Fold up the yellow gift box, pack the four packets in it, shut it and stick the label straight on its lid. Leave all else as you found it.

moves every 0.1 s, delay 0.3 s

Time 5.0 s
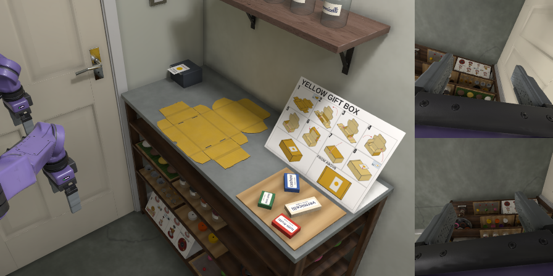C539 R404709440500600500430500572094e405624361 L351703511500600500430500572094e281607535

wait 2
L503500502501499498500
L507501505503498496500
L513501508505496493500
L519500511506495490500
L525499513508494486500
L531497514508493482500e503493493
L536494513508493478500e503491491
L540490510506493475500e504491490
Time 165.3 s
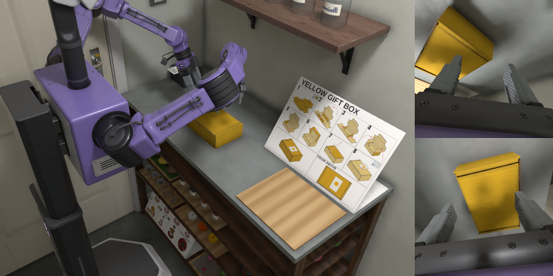C539 R520710561494599508419500442094e509639475 L491716603538591482529506595068e394630612

L511514518481462480500
L506511523480462479500e503504502
L500508528480462479500
L494505531480463478500e504504502
L488503534480463477500e504504501
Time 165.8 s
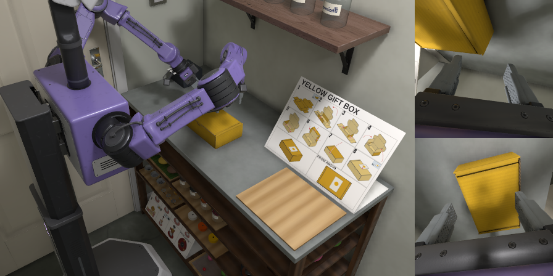C539 R520710561494599508419500442094e509639475 L499724606567573489484529594068e396632612

L482500536481464476500e505504501
L476498538482465476500e504504501
L470495538483466475500e504504501
L465494538484468475500e504504501
L461493537486469475500e504504501
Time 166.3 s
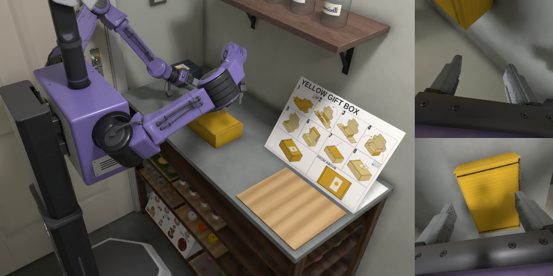C539 R520710561494599508419500442094e509639476 L496726618586549513455563564068e397633613

L458492536487471476500e504504501
L456491533489473477500e504503501
L455490530490475478500e504503500
L455490527492477479500e504503500
L456491524493480480500e503503500
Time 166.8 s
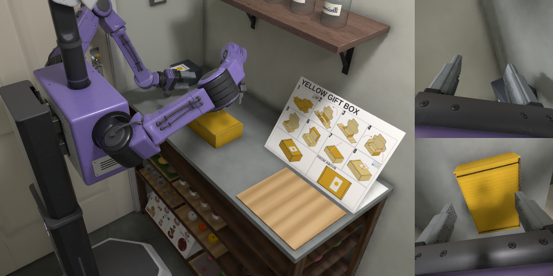C539 R520710561494599508419500442094e509639476 L482724634586525544461588527068e398635614

L459492520494482482500e502503501
L463493517495484484500e503503501
L467493513497486486500e503503501
L472494511498489489500e503502500
L479495508498492491500e502502500
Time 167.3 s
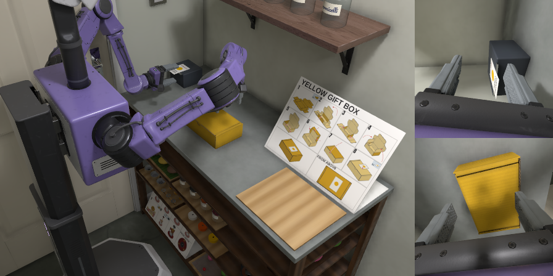C539 R520710561494599508419500442094e509639476 L464720645574509567483598506068e399636614

L485497506499494494500
hold
hold
hold
hold
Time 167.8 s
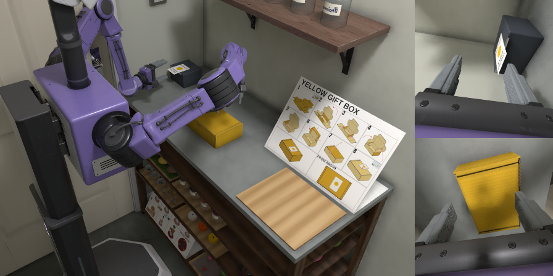C539 R520710561494599508419500442094e509639476 L454718649564501577499600500068e399636614

L504508505500500500495
L507517510
L510524514500501500495
L512526517
R500500500 L515521519500501500495
L516513520
